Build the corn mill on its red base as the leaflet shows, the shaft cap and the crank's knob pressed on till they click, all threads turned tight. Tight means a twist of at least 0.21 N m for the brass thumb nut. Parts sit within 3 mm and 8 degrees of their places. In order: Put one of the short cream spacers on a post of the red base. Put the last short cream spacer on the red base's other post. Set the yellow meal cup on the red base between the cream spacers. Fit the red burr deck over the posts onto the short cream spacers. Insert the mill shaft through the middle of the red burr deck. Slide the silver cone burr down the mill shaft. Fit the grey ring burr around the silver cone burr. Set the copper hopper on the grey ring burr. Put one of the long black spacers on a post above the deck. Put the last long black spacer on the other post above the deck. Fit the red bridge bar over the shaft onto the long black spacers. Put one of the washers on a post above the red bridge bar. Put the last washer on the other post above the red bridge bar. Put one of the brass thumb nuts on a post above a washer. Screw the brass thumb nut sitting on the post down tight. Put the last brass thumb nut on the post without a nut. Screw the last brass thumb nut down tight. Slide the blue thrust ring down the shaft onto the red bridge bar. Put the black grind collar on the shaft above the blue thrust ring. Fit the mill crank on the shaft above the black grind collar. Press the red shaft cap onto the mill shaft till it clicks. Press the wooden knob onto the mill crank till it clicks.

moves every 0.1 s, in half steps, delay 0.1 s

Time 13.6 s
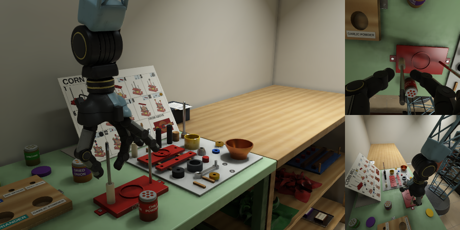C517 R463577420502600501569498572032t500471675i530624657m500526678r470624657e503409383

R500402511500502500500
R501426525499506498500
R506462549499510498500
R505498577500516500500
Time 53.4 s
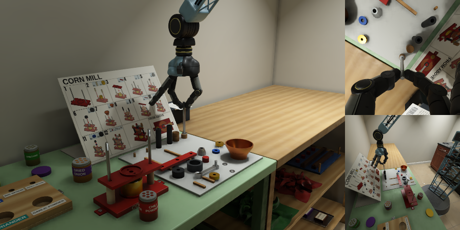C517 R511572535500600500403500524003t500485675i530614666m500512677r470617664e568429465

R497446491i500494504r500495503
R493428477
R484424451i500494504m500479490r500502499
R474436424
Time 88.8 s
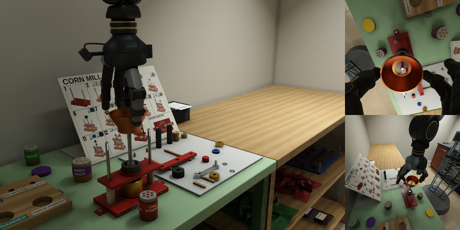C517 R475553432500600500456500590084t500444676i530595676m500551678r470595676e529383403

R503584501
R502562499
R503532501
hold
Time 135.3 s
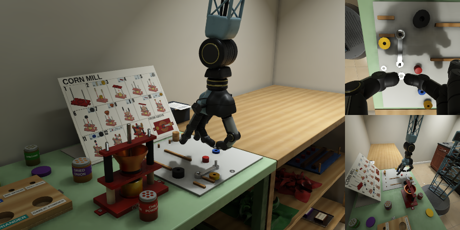C517 R530588468499600501431499573008t500482658i530605672m500512660r470600674e551406447

R418444441
R418444441500498500500
R416444442e473460444
R418444441498498501500e477462444
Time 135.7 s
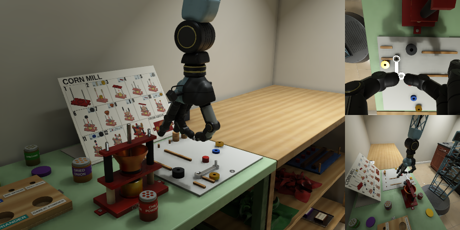C517 R514576456500600501431500572008t500482658i530605672m500512660r470600674e542397434

R419444443498498501500e476464443
R418444441e476466441
R416444440500498500500e478468442
R416446442500498500500
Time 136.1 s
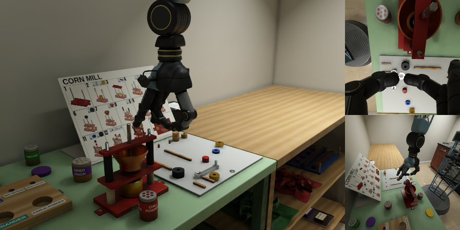C517 R498565444500600500430500571008t500482658i530605672m500512660r470600674e537389422

R416452440
R413460438500498500500
R412472435
R415496438500498500500
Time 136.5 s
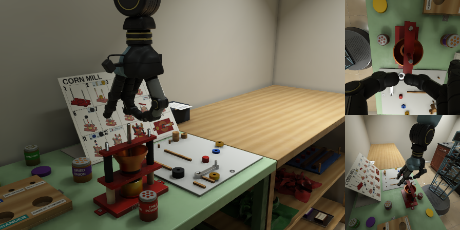C517 R481555432500600500429500570008t500482658i530605672m500512660r470600674e532385410

R421518442
R442532458498498501500
R463534475
R486522492
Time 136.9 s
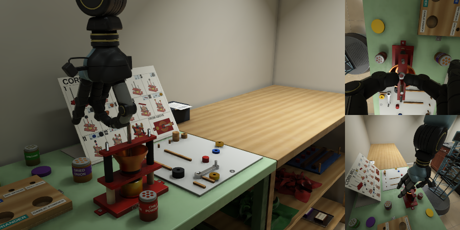C517 R465557421500600500428500570008t500482658i530605672m500512660r470600674e523390402

R497510499
hold
hold
R500510500
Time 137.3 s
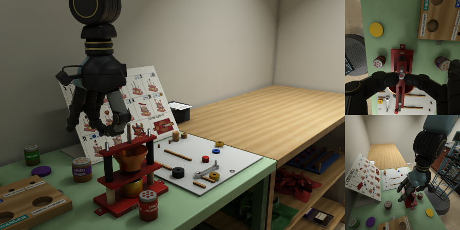C517 R463560420500600500428500569008t500482658i530605672m500512660r470600674e521392402

R501522502
R500528500
R500524500
R502518499
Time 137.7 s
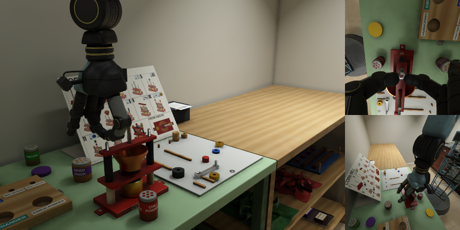C517 R463564420500600500428500569008t500482658i530605672m500512660r470600674e519395402

R503512501
R500506500
R500502500
hold
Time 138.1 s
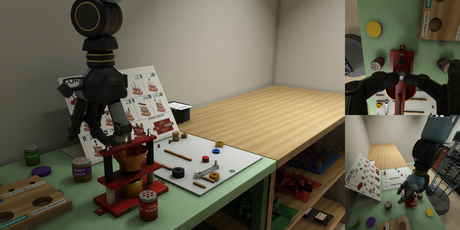C517 R463566420500600500428500569008t500482658i530605672m500512660r470600674e518397403

hold
R500514500
R500528500
R502526499
hold
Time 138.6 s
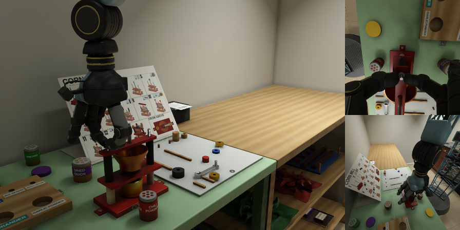C517 R463569420500600500428500569008t500482658i530605672m500512660r470600674e517399403

hold
hold
hold
Rt500501499i500503498m500498499
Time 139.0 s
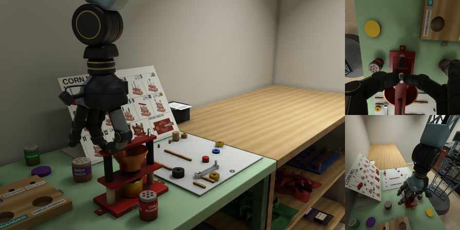C517 R463570420500600500428500569007t500482657i530605672m500512659r470600674e517400403

Rt500501500i500501500m500500501
Rt500499500m500501500
hold
R500500500t500498500i500499500m500502500
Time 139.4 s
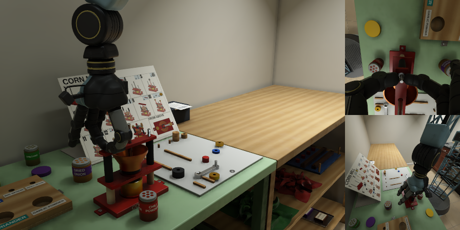C517 R463570420500600500428500569008t500482657i530605672m500512660r470600674e517400403

Rt500498500i500500501m500503500r500502499
Rt500495500m500507500r500503498
Rt500492500i500510493m500509500r500513492
Ri500515489r500517489
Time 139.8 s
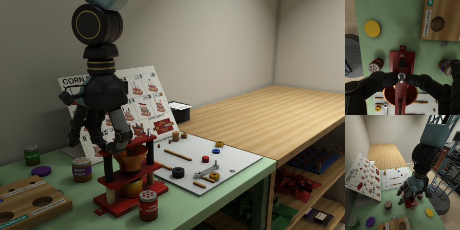C517 R463570420500600500428500569016t500479657i530605672m500517659r470602672e517400403

Rt500495501i500514490m500505501r500517488
Rt500499501i500511491r500511492
Rr500507494
Rt500501500i500503497r500504497
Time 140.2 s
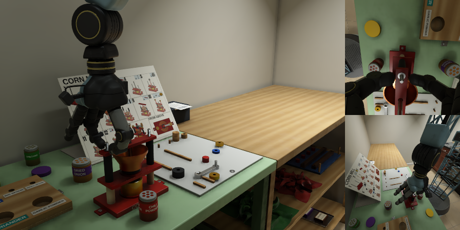C517 R463570420500600500428500569027t500473658i530621660m500523660r470621660e517400403

Ri500503497
R503486501i500503497r500501499
R503464503i500503497
R519442510502504499500i500503497
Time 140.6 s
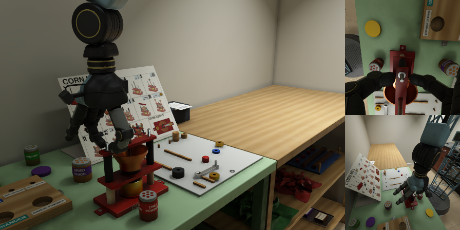C517 R463569420500600500428500569027t500474658i530619662m500524660r470624658e517399403

R542432521500510500500i500503497r500501499
R566438535500516500500i500506494
R586456547500520500500
R596488552499522498500
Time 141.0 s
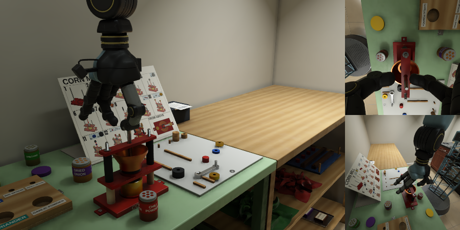C517 R473556425499600500433499575027t500474658i530618663m500524660r470624657e525388403

R595520550499524498500
R593546549499522498500
R590556547500522500500
R590560547500520500500
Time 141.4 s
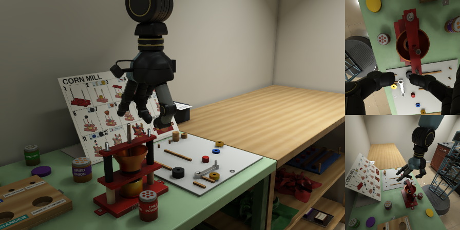C517 R492561435500600500446500584027t500474658i530619662m500524660r470624657e532385410

R590560547500520500500
R588560548500520500500
R588558548500522500500
R590558546500522500500
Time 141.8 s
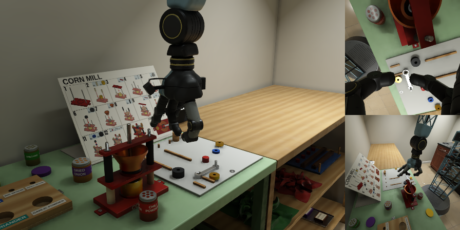C517 R509573444500600500459500591027t500474658i530619662m500524660r470624657e535392422

R590558547500520500500
R590558546500520500500
R590558547500522500500
R587556544500520500500
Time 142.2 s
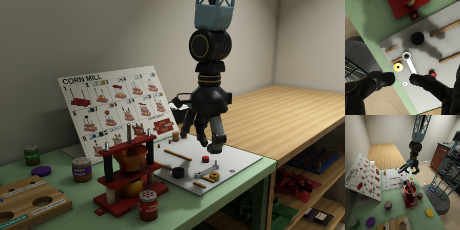C517 R527585454500600500472500596027t500474658i530619662m500524660r470624657e542401436

R583556544502520499500
R566554535502516499500
R544550522500510500500
R524534512500504500500
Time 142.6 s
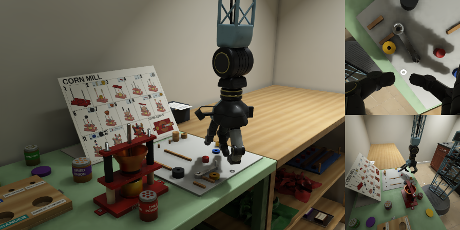C517 R543596461500600500485500599027t500474658i530619662m500524660r470624657e550411448

R510516505
hold
R499500498
hold
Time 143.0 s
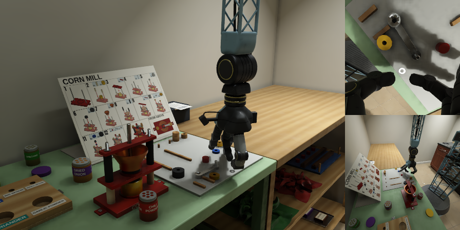C517 R545599462500600500486500599027t500474658i530619662m500524660r470624657e552415452

R500502500
R501516502
R501530504
R503536503
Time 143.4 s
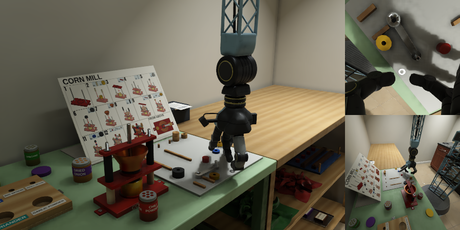C517 R545601462500600500486500599027t500474658i530619662m500524660r470624657e551416452

R501530504
R502518499
R500506500i500506495
Ri500506495
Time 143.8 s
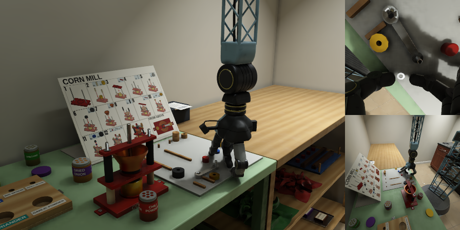C517 R545606463500600501486499599026t500474657i530620661m500523659r470624657e550421454

Ri500506494
Ri500502498
Rt500503501m500498501
Rt500504501m500496501
hold
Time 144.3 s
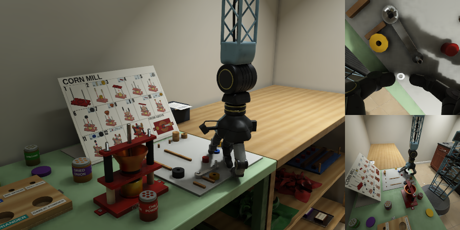C517 R545606463500600500486500599025t500475657i530625656m500523659r470624657e551421454

Rt500504501m500496501
Rm500496501
Rt500503500m500496500
Rt500503500m500496500
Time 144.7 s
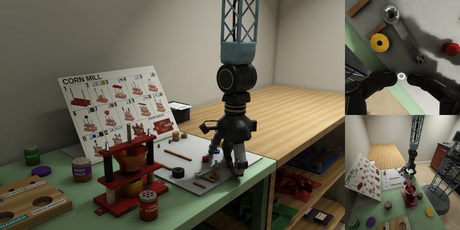C517 R545606463500600500486500599017t500478658i530625656m500518660r470624657e551421454

Rt500504500m500496500
Rm500496501
Rt500503501m500496501
Rt500500501m500500501
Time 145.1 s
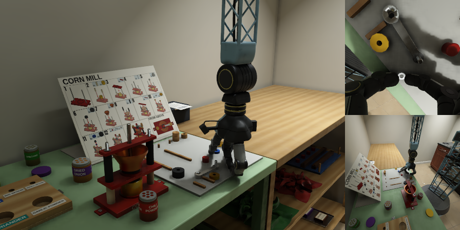C517 R545606463500600500486500599008t500482657i530625656m500513659r470624657e551421454

Rt500500499i500498502m500498499r500499501
Rt500502499i500493506m500496498r500494505
Ri500493506r500493506
R500500500i500492506r500492506
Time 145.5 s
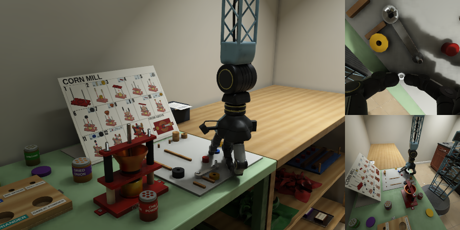C517 R545606463500600500486500599008t500481657i530622660m500513659r470622659e551421454

R500494500i500492506r500492506
R500488500
R499484498t500503498i500492506m500496498r500492506
R499484498i500492505r500492505
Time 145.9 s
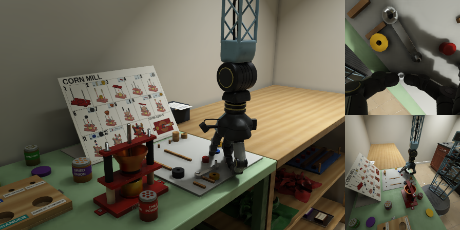C517 R545604463500600500486500599008t500482658i530615665m500512659r470614665e551420453

R500484500i500492505r500492505
R500486500i500492505r500492505
Rt500503499i500492505r500493504
hold
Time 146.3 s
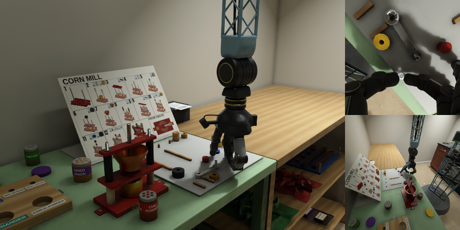C517 R545601463500600500486500599008t500482658i530605671m500512659r470605671e551417452

Rr500496502
hold
R500496500
R493478498
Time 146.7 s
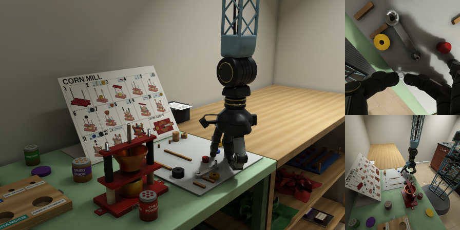C517 R545601463500600500486500599008t500482658i530601674m500512659r470600673e551417452

R483456494500496500500
R458440484500486500500
R435434475500478500500
R414436470500472500500
